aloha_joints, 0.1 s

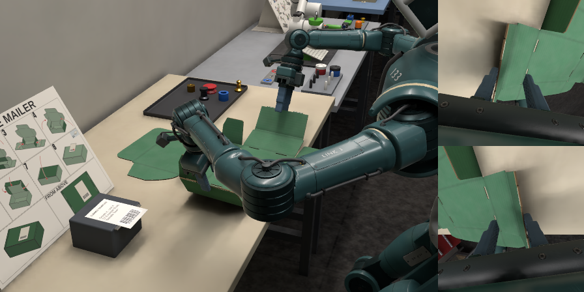R joints 76 58 -75 96 102 -78 36, 480 -234 97, 2 41 -91, 0 -91 -41, 44. L joints 77 56 -77 96 102 -78 37, 481 220 96, 0 -40 -92, 0 -92 40, 45. Torso joints 336. Base. Camera -44 1186 752, 41 -79 -46, -89 -46 -1
[1.352, 0.981, -1.351, 1.672, 1.782, -1.363, 0.645, 0.41, 1.318, 1.019, -1.309, 1.683, 1.775, -1.365, 0.624, 0.40, 0.336, 0.000, 0.000, 0.000]

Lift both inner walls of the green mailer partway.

[1.392, 0.921, -1.326, 1.694, 1.798, -1.386, 0.736, 0.40, 1.357, 0.964, -1.282, 1.712, 1.792, -1.385, 0.713, 0.40, 0.336, 0.000, 0.000, 0.000]
